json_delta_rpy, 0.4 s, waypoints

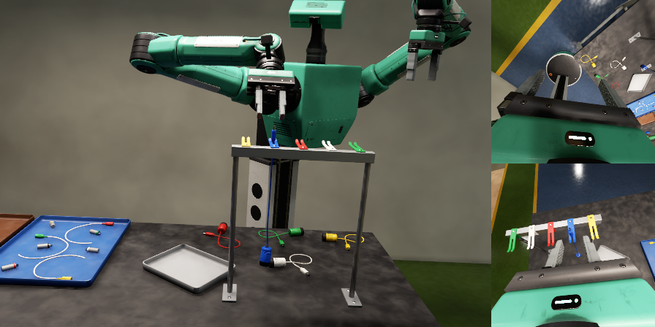R 412 -560 408, 59 -49 -64, -63 -77 0, 40. L 497 -64 500, 0 0 -100, 0 -100 0, 110. Camera 1114 -1240 532, -73 64 -24, 65 76 5

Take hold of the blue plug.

{"right": {"position": {"x": 13.7, "y": -7.2, "z": -9.7}, "rotation": {"roll": 0.0, "pitch": 0.1, "yaw": 0.0}, "grip": 0.27}, "left": {"position": {"x": -0.1, "y": 0.0, "z": 0.1}, "rotation": {"roll": -0.1, "pitch": -0.1, "yaw": 0.0}}}
